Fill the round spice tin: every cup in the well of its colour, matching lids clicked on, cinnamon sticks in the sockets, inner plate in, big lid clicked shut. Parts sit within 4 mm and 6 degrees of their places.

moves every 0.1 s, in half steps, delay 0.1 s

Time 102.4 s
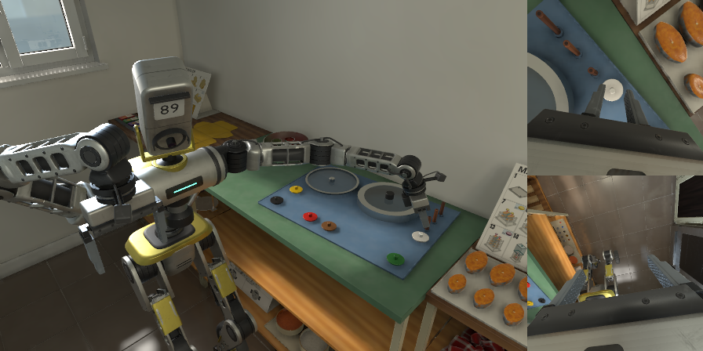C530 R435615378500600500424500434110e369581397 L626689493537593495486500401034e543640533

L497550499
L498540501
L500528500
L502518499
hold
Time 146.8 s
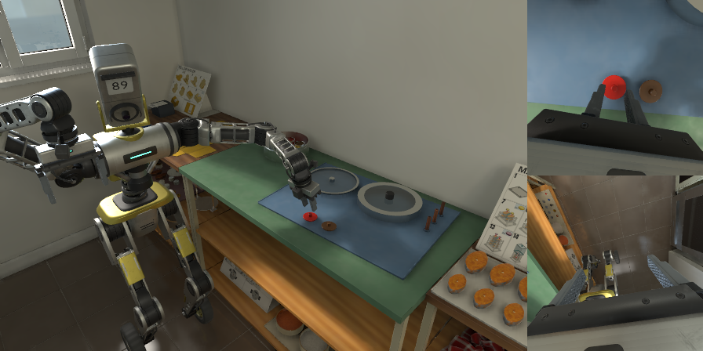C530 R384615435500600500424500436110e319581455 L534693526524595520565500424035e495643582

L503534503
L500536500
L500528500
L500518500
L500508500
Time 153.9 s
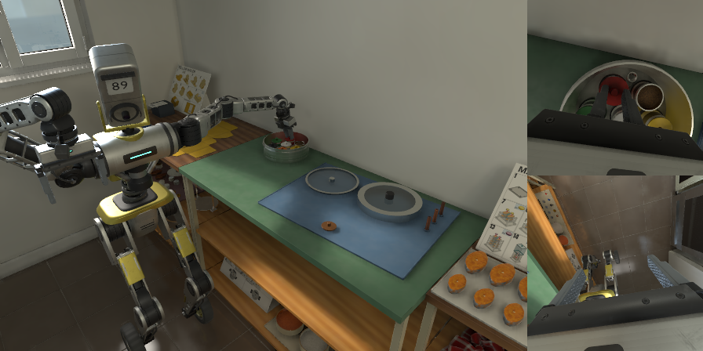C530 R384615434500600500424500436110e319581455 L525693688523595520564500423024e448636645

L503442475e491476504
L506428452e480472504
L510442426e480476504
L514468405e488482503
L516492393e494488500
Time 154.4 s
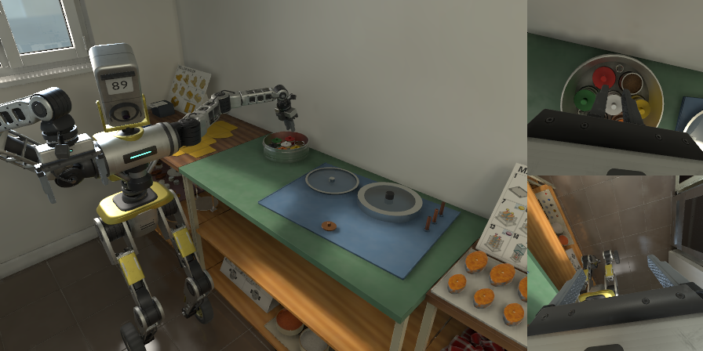C530 R384615435500600500424500436110e319581455 L526679678524595520564500423024e444630646

L516504389e504494498
L516508389
L516508389
L516508389
L516508389500500500510e536504487
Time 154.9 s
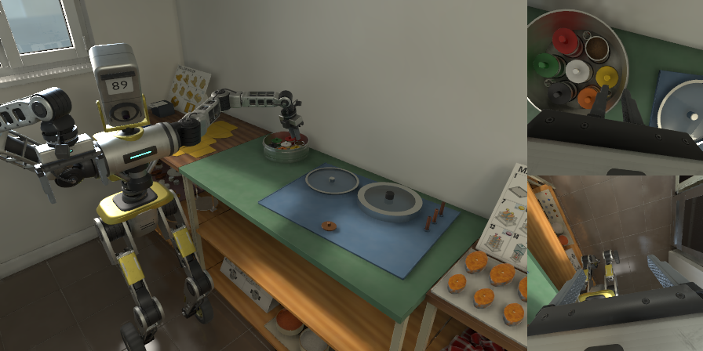C530 R384615435500600500424500436110e319581455 L530679651523595520564500424024e446627645

L514510390
L514510390
L514508390
L516506389
L516508389e562516461
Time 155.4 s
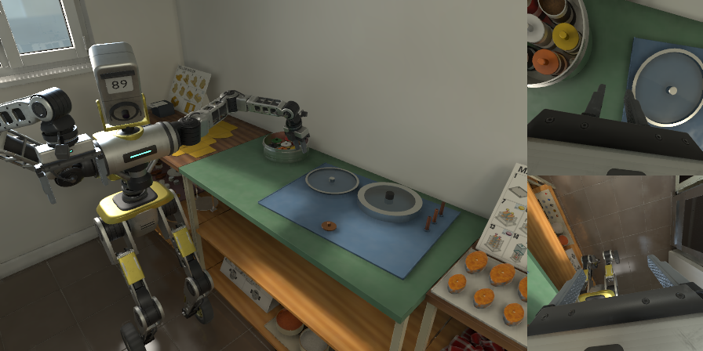C530 R384615435500600500424500436110e318581455 L534681621524595520565500424034e457628640

L516508389e562522457
L515508392
L514508390
L516510389
L516508389
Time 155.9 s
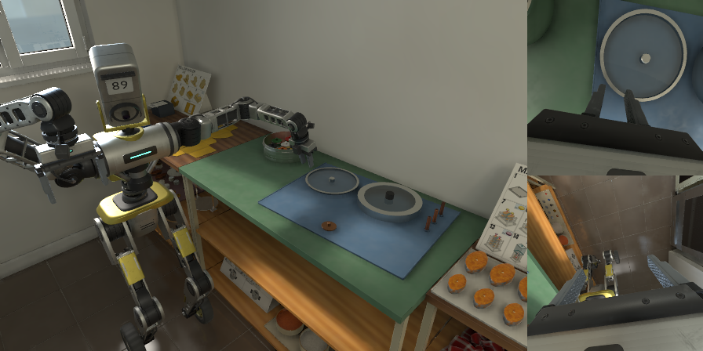C530 R384615435500600500424500436110e319581455 L539683588523595520565500424034e474632627

L515508392
L515508392
L516508389
L516506389
L514506390e533510404
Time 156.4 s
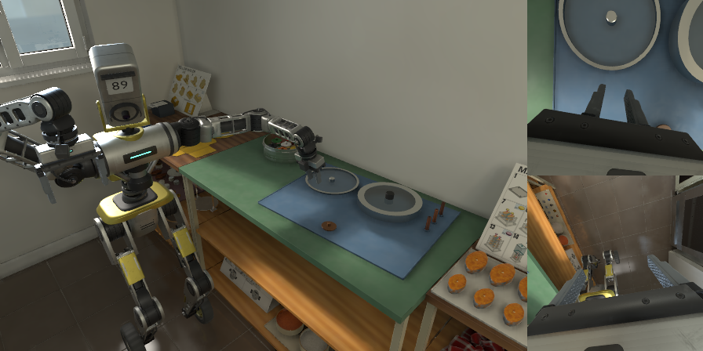C530 R384615435500600500424500436110e319581455 L543685558523595520565501424034e489639606

L514508390
L516508389
L515510392
L515512396
L513514403
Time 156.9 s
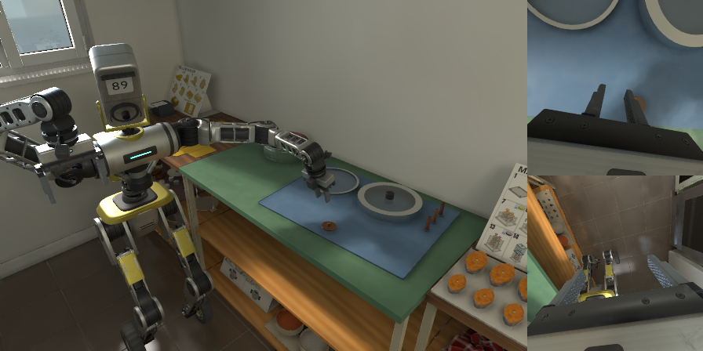C530 R384615434500600500424500436110e319581455 L547687528523595520565501424034e495641577

L511520428
L507524456
L506522482
L502514495
hold
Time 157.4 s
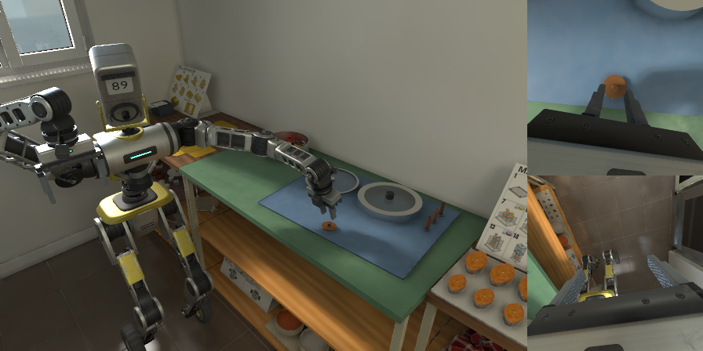C530 R384615434500600500424500436110e319581455 L549692512523595520565501424034e493642558

hold
hold
L503512501
L503524501
L503534501
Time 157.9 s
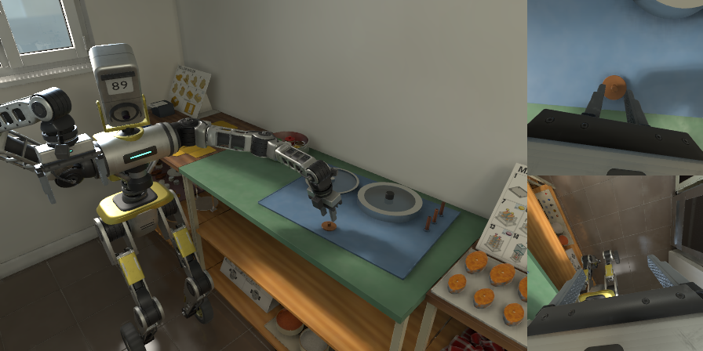C530 R384615435500600500424500436110e319581455 L550695512524595520564500424034e493643558

L503536501
L502528499
L500518500
hold
L500502500
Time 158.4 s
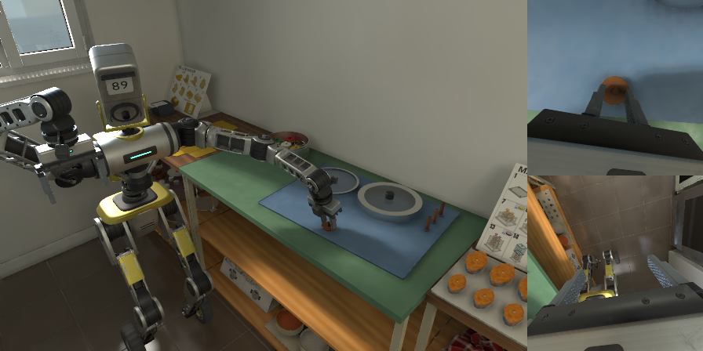C530 R384615434500600500424500436110e319581455 L550702512523595520564500424034e492646557

L500500500500500500473
hold
hold
hold
L500498500
L501484502
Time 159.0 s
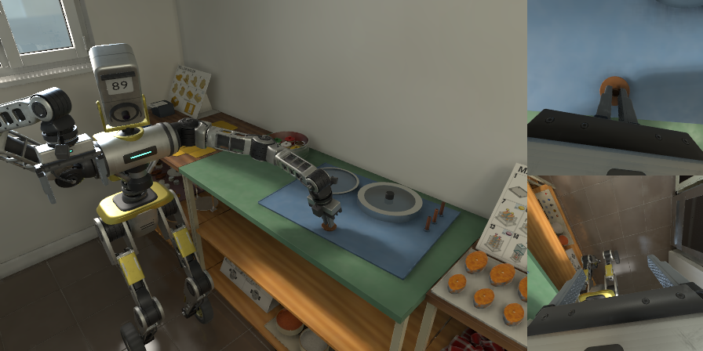C530 R384615435500600500424500436110e319581455 L550702512524595520564500424012e492646557

L499464507
L498442527
L496430552
L493438577
L492456594
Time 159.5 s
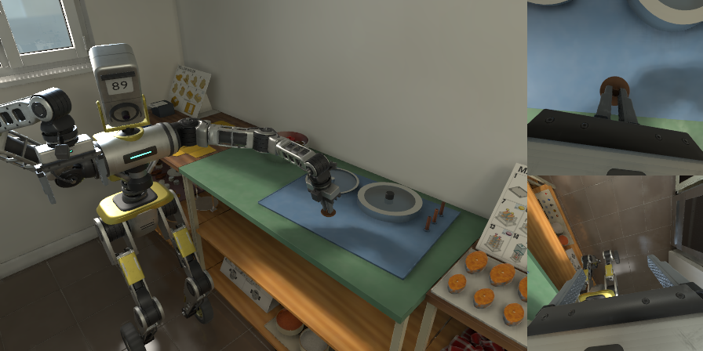C530 R384615434500600500424500436110e319581455 L549689519524595520564500423012e494642565

L492472605
L489484609
L490492610
L492494610
L492496610
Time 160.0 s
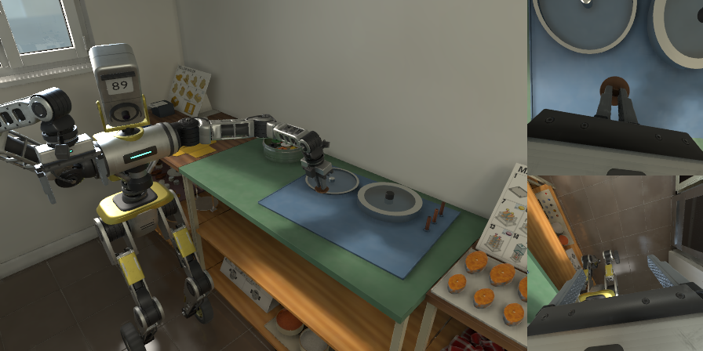C530 R384615435500600500424500436110e319581455 L547683548524595520564500423012e493640593

L489496609
L489496609
L491496608
L492496610
L490496610
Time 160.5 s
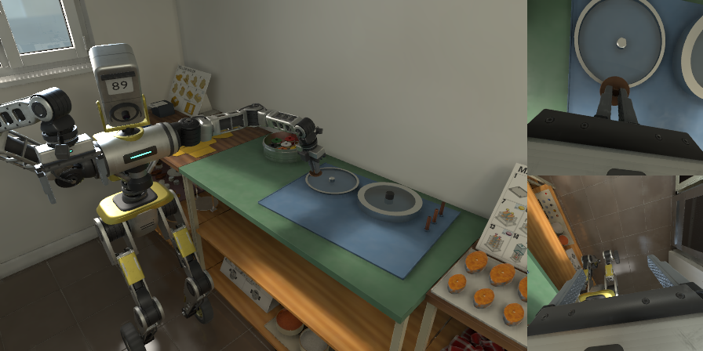C530 R384615435500600500424500436110e319581455 L545682578524595520564500423012e483636617

L490496610
L491496608e447488555
L491496608e447492549
L492496610e450488541
L490496610
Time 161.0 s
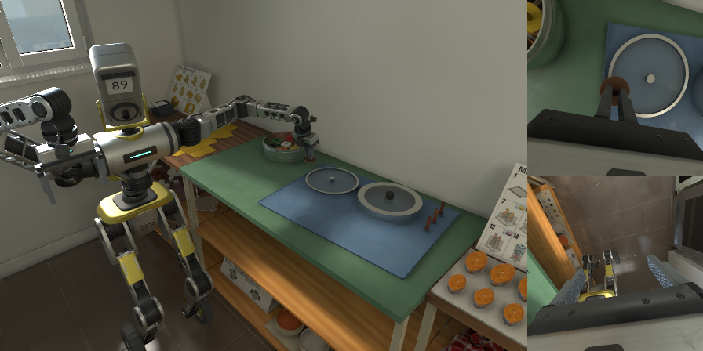C530 R384615435500600500424500436110e319581455 L542681608523595520564500423012e469631633

L491494608
L491494608
L490496610
L490496610e468502518
L491496608
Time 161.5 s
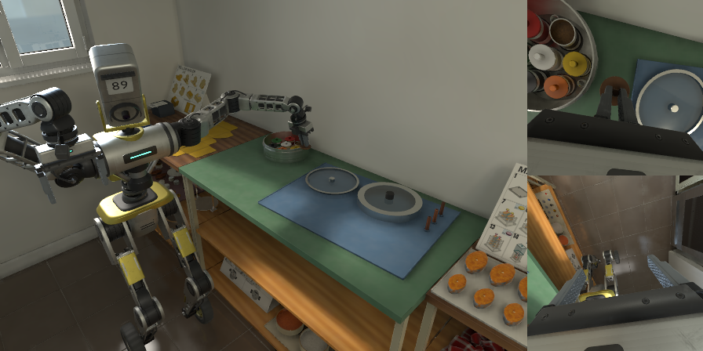C530 R384615435500600500424500436110e319581455 L539680638523595520564500423012e457628640

L491496608
L491496608
L490498606
L492504594
L495514570
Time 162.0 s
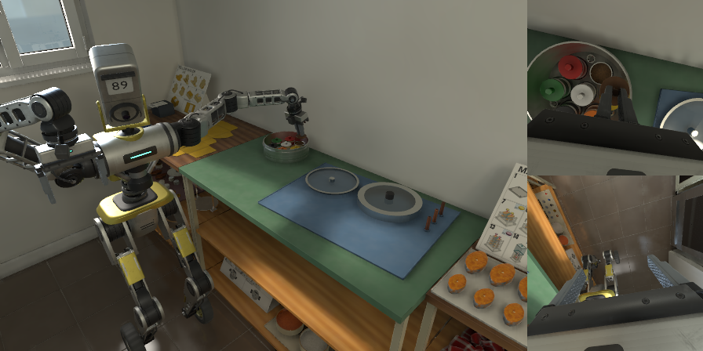C530 R384615435500600500424500436110e319581455 L537679667523595520564500424012e453628642

L496520543e508518499
L500518520e504514498
L500510506
L500504500
hold
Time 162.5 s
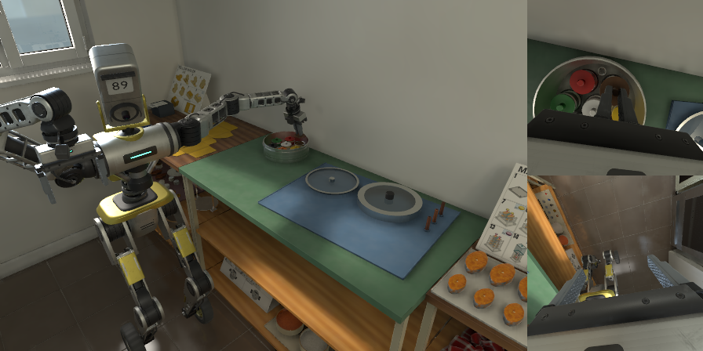C530 R384615434500600500423500436110e319581455 L536683675524595520564500423012e455631642

hold
L500514500
L500530500
L499540498
L499540498
L500534500
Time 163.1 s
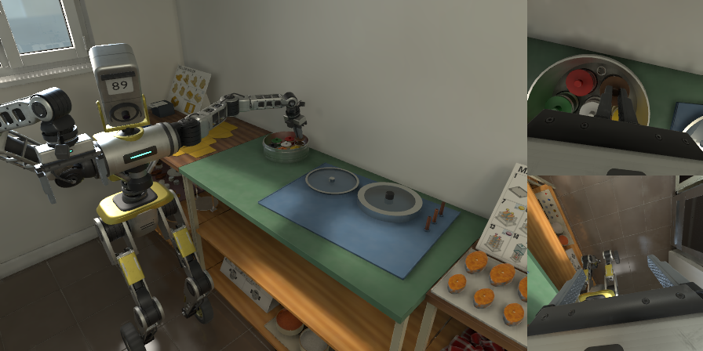C530 R384615435500600500424500436110e319581455 L536688675523595520564500423012e455632642

L500526500
L500520500
L500520500
L500520500
hold
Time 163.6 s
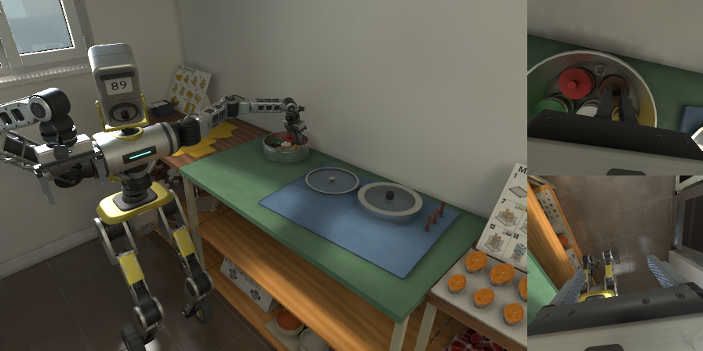C530 R384615434500600500424500436110e319581455 L536694675524595521565500424012e455634642

hold
L500508500
L500500500497500503512
L500498500
hold
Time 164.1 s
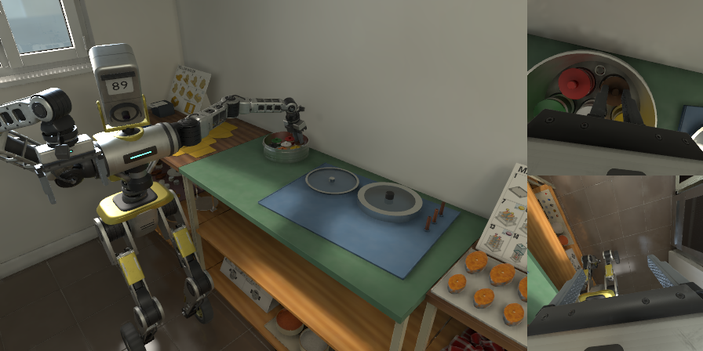C530 R384615435500600500423500436110e319581455 L536694675524595520565500424024e455634642

hold
L500498500
L500484500
L502464495
L506440478500502500500e496490502
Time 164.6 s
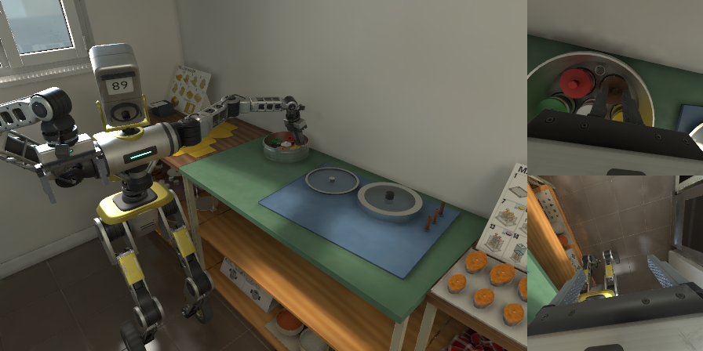C530 R384615435500600500424500436110e319581455 L536691675523595520565500424024e455633642

L516428454500504500500e504486498
L524442429498506501500
L532466406499508503500
L536486396499510503500
L539500392499510503508
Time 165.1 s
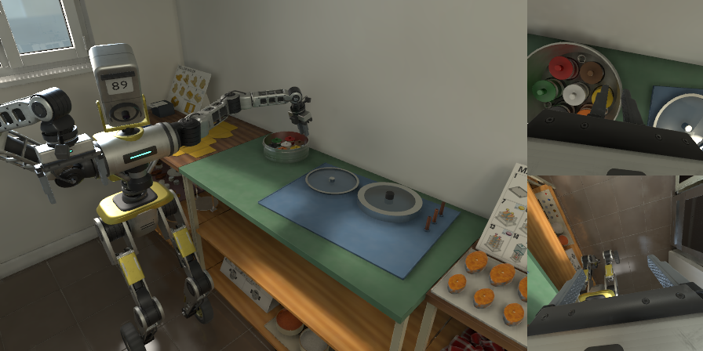C530 R384615435500600500424500436110e319581455 L542677657524595518560500420024e457629641

L538504395498508501500
L537506393498508501500e543512473
L536506394499510503500e547518467
L537506393499510503500
L536506396498510501500
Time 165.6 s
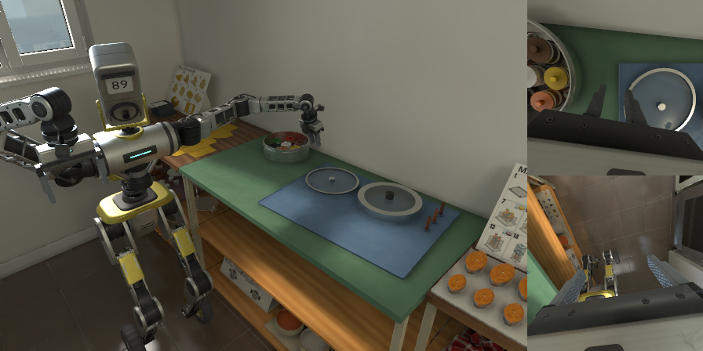C530 R384615435500600500424500436110e318581455 L552678628523596515553500415032e467631634

L536504396498510501500
L536504396499508503500
L537506393499508503500
L537506393498510501500
L536504396498510501500
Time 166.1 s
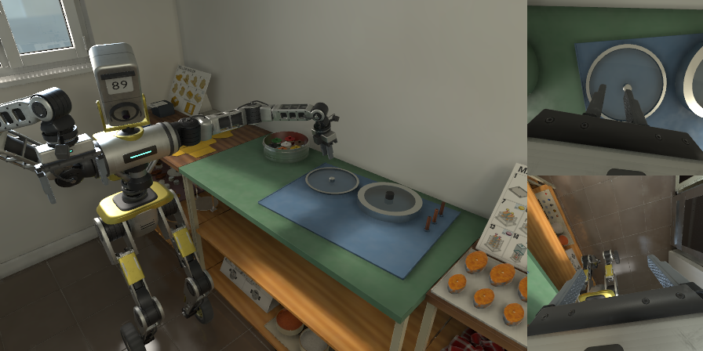C530 R384615434500600500424500436110e318581455 L561680602522597512547500412032e481634619

L535508398499508503500
L532512406500508500500
L523520432500506500500
L515522459500504500500
L507518482
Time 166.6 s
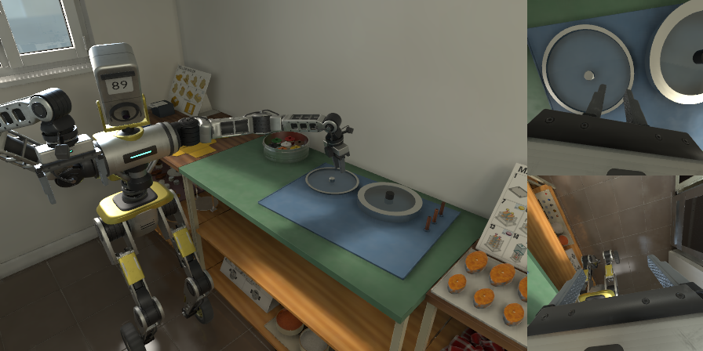C530 R384615434500600500424500436110e318581455 L570682577522597510540500408032e492638599

L502512495
L500506500
hold
hold
B501500500
B506500500
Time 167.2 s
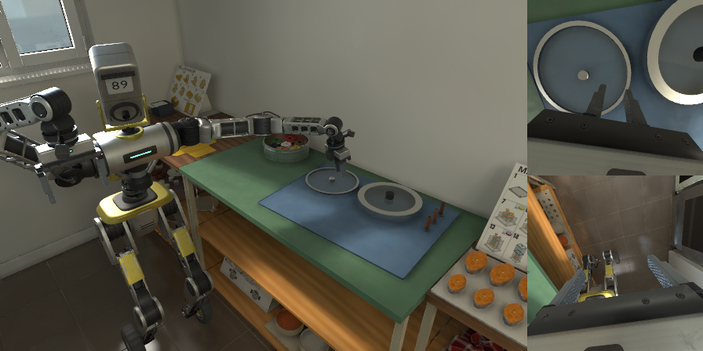C530 R384615434500600500424500436110e319581455 L571685575522597510539500408032e492639597

B514500500
B524500501
B534500501
B543500501
B551500501
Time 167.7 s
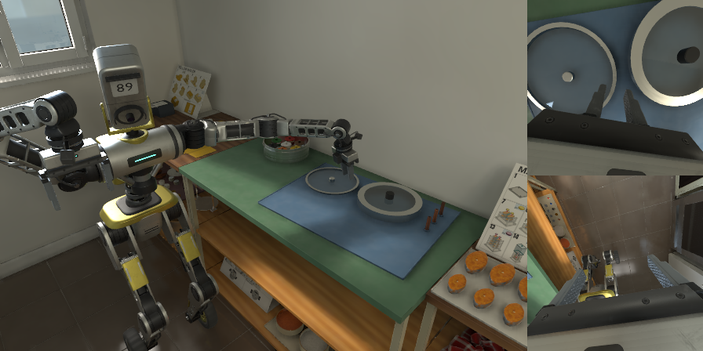C530 R392615426500600500424500435110e325581448 L579685566522597509539500408032e498639590

B557500501
B562500502
B565500502
B567500502
B568500501
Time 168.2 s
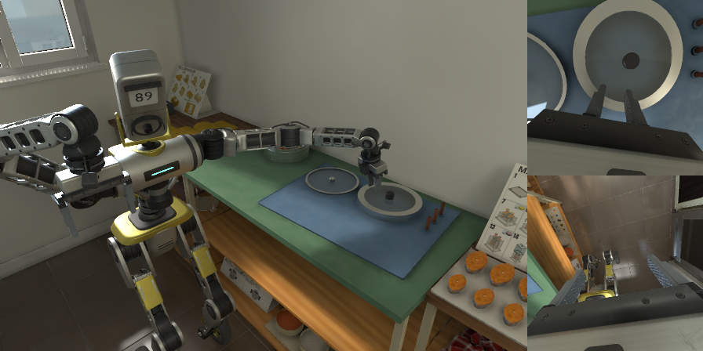C530 R414615401500600500424500435110e346581424 L600685542522597510540500408032e519639566

B567500501
B565500502
L500500500 B561500502
B556500501
B549500501
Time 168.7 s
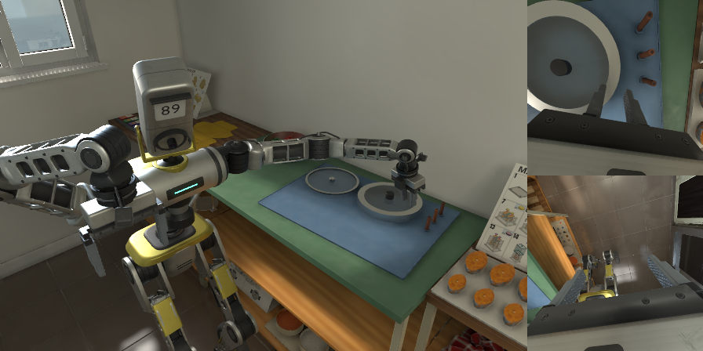C530 R436615376500600500424500435110e370581396 L621685519522597510540500409032e542639540

B541500501
B532500501
B523500501
B513500500
hold
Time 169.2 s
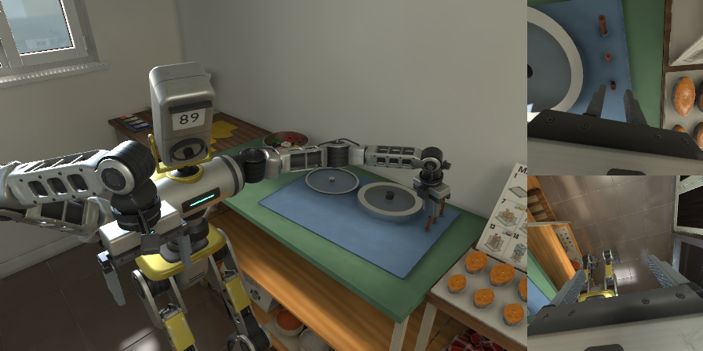C530 R450615360500600500425500434110e384581380 L634686504522597510541500409032e555639524

hold
hold
hold
hold
hold
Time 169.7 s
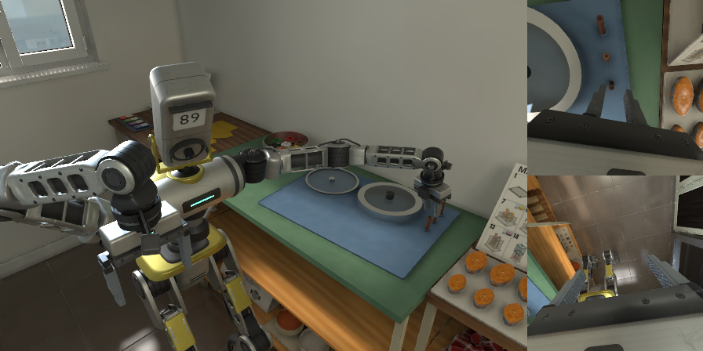C530 R451615360500600500425500434110e384581380 L635685503522597510541500409032e556639524

L500508504
L499518507
L499528507
L498532505
L499526503
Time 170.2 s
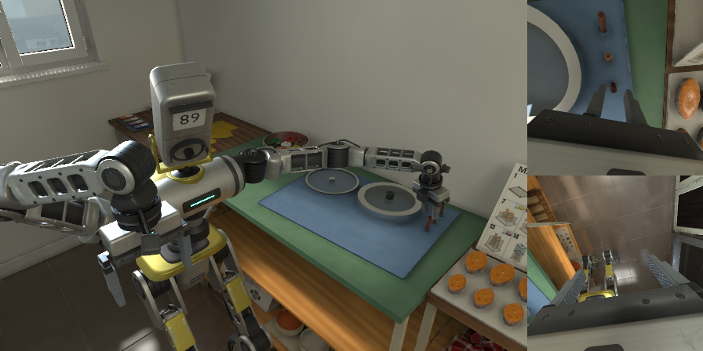C530 R451615360500600500425500434110e384581379 L635690504522597510541500409032e555640525

L500514500
L500506500
hold
hold
L500500500500500500474
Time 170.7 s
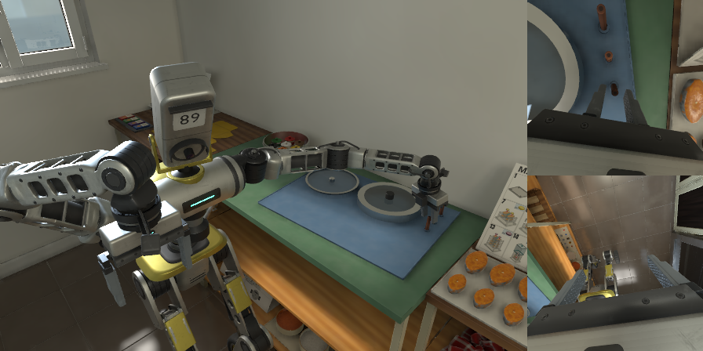C530 R451615360500600500425500434110e384581379 L635693504522597510541500409032e555641525

hold
hold
hold
L500496500
L501484502
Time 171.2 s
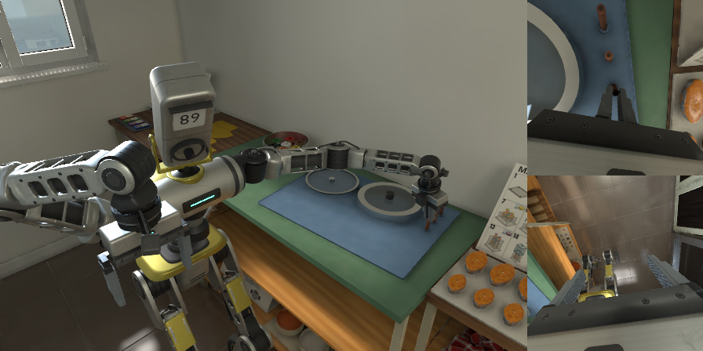C530 R451615360500600500425500434110e384581379 L635693504522597510541500409011e555641525

L499466507500498500500
L495444528500494500500
L490432554500490500500
L484440581500486500500
L479456595500482500500
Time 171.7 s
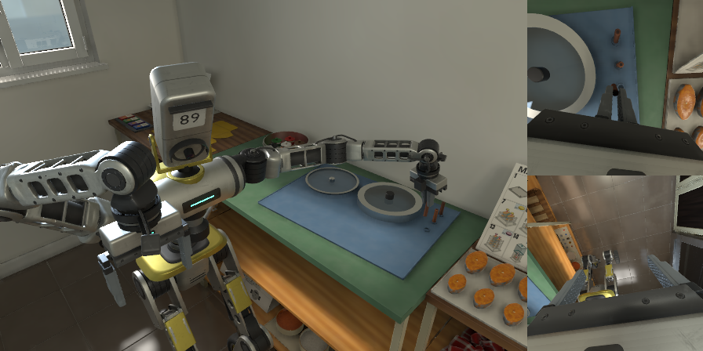C530 R451615360500600500425500434110e384581379 L633680513522597511546500411011e554637529

L476470603500480500500
L473480605500478500500
L467488607500478500500
L464494606501478502500
L462496605501478502500
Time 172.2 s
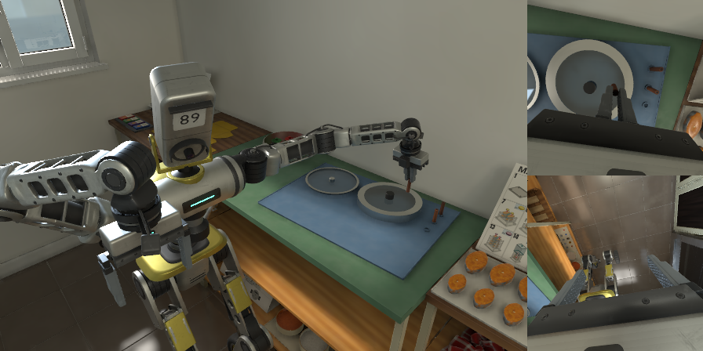C530 R451615360500600500425500434110e384581379 L625674541519597515562500422011e546634544

L459496604500478500500
L455494604500478500500
L451494601500476500500e457494542
L448496598500476500500
L445496595500478500500
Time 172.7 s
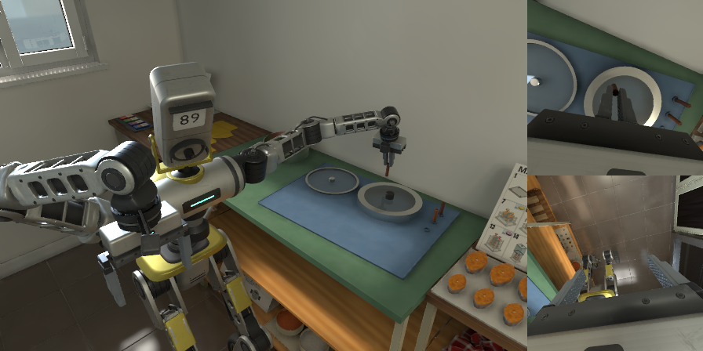C530 R451615360500600500425500434110e384581379 L615672566516597518576500435011e535631556

L440494595501478502500
L437494594501476502500e456496529
L434496591500476500500e456502529
L432496587500476500500
L427494585500476500500
